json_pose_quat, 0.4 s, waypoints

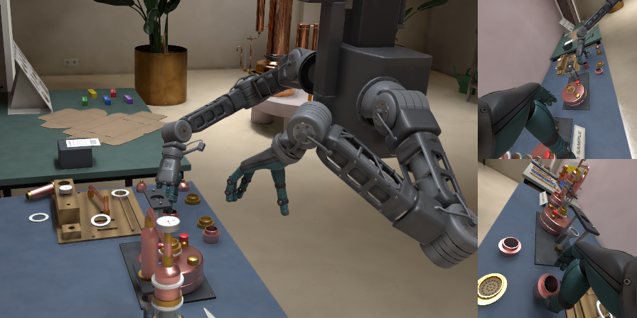R 440 -275 75, 0 0 -100, 50 87 0, 63, tips 15 8 124, 24 86 125, 6 86 125, -10 40 66. L 390 300 332, 0 0 -100, -58 82 0, 96, tips 15 12 123, 21 -106 124, 4 -106 125, -13 -107 122. Base. Camera 839 1360 851, -33 -88 -35, -94 33 5
{"right": {"position": [0.440, -0.275, 0.075], "rotation": [0.001, -0.257, -0.966, -0.001], "gripper": 0.063, "thumb": [0.015, 0.008, 0.124], "index": [0.024, 0.086, 0.125], "middle": [0.006, 0.086, 0.125], "ring": [-0.010, 0.040, 0.066]}, "left": {"position": [0.390, 0.300, 0.332], "rotation": [0.000, 0.302, -0.953, 0.002], "gripper": 0.096, "thumb": [0.015, 0.012, 0.123], "index": [0.021, -0.106, 0.124], "middle": [0.004, -0.106, 0.125], "ring": [-0.013, -0.107, 0.122]}, "base": [0.000, 0.000, 0.000]}

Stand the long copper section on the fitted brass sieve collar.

{"right": {"position": [0.441, -0.275, 0.038], "gripper": 0.060, "thumb": [0.015, 0.012, 0.124], "index": [0.024, 0.084, 0.125], "ring": [-0.010, 0.041, 0.065]}, "left": {"position": [0.390, 0.299, 0.332]}}
